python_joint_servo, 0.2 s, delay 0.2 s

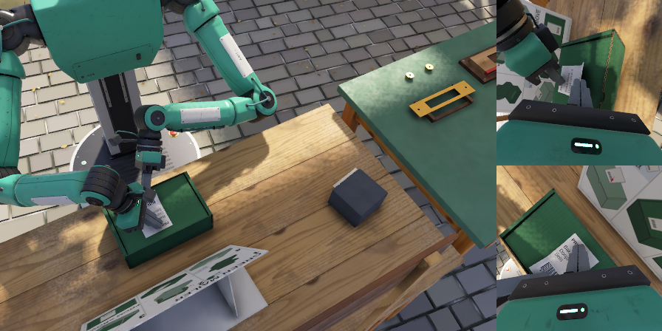R joints 51 24 -43 99 -119 89 -12, 639 -59 876, 22 45 -86, 90 -43 1, 0. L joints 51 19 -67 120 -163 80 -15, 556 -61 885, 70 -40 -60, -67 -7 -74, 0. Torso joints 550. Camera 1195 -129 1935, -49 29 -83, 44 90 5
right.servo_j([0.895, 0.415, -0.754, 1.725, -2.073, 1.550, -0.215])
right.gripper.move(0.000)
left.servo_j([0.892, 0.338, -1.177, 2.095, -2.852, 1.402, -0.260])
left.gripper.move(0.000)
torso.move(0.550)

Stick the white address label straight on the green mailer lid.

right.servo_j([0.890, 0.413, -0.763, 1.714, -2.079, 1.549, -0.220])
right.gripper.move(0.005)
left.servo_j([0.895, 0.338, -1.174, 2.096, -2.843, 1.405, -0.261])
left.gripper.move(0.004)
torso.move(0.549)
